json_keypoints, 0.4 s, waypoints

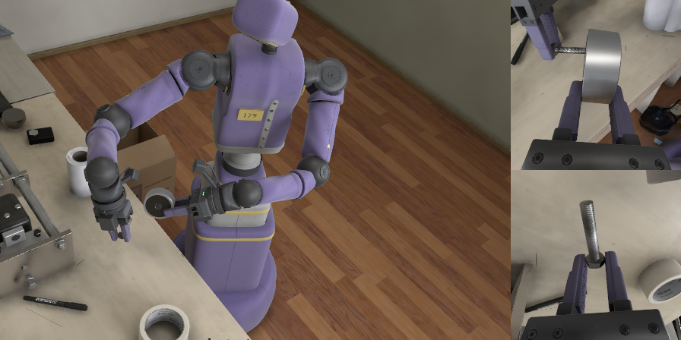R 402 -336 83, 12 20 -97, 28 93 23, 18. L 342 -227 105, -7 -92 -38, -94 18 -28, 26. Camera 1186 -302 1063, -70 21 -69, 13 98 16
{"right": {"points": [387.8, -360.7, 199.7, 396.5, -353.8, 78.7, 407.3, -318.4, 87.5]}, "left": {"points": [350.1, -116.6, 150.4, 320.5, -223.2, 98.5, 363.6, -231.6, 111.5]}}

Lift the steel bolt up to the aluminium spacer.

{"right": {"points": [387.2, -331.8, 219.6, 401.6, -290.2, 107.6, 404.1, -272.3, 116.3]}, "left": {"points": [331.6, -113.1, 146.4, 310.4, -223.4, 103.1, 330.2, -226.0, 104.7]}}
